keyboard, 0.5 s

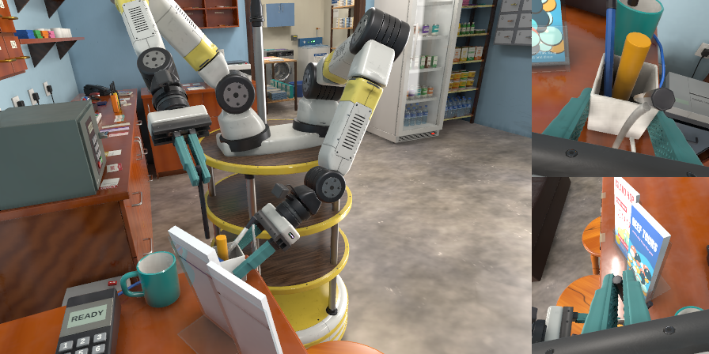R -132 241 575, 37 65 -67, -88 1 -47, 9. L -89 461 611, -78 53 -33, -39 0 92, 62. Camera 1270, -2 40 92, 100 5 0

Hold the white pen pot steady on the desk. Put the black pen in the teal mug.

R> a87 r4 s40 i2 l2 x9 L> x7
